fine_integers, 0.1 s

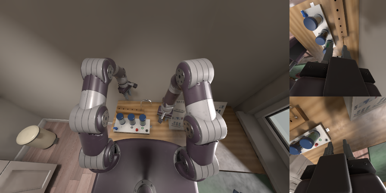R 340 -107 236, 0 1 -100, -25 -97 -1, 34. L 484 167 293, -5 -12 -99, 90 -43 0, 30. Base. Camera 16 5 937, 59 4 -81, 7 -100 0
34038,-10737,23551,-31064,3978,-57,3363,48402,16710,29263,25945,16337,-1619,3026,0,0,0

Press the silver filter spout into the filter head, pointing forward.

34470,-16508,24662,-31171,4019,-79,3363,48950,12588,30132,24203,18208,-1894,3026,20,4,0
